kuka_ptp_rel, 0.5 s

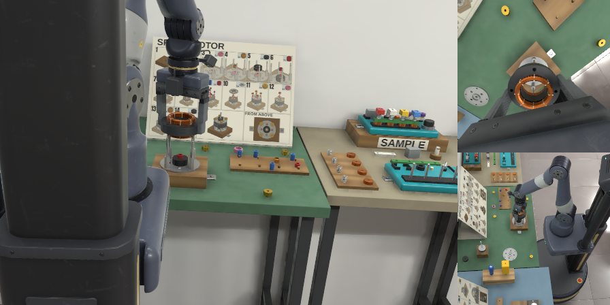R joints 24 20 118 0 42 5, 333 -122 134, 0 0 -100, -48 -88 0, 94. Torso joints 521. Base. Camera -681 -148 491, 92 -8 -38, -6 -100 7

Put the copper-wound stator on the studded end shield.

PTP_REL {A1 0.16, A2 1.74, A3 0.76, A4 0.35, A5 -2.88, A6 0.08}
GRIP(83.5)
